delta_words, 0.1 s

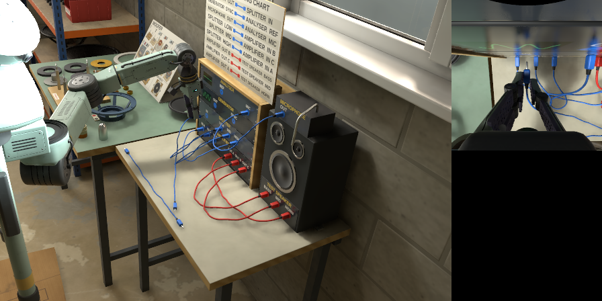R -66 809 1571, 16 98 10, 50 1 -87, 11. Base. Camera 954, 4 52 85, 100 -7 0

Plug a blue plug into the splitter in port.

R right 3 down 2 away 2 tipaway 0 close 11
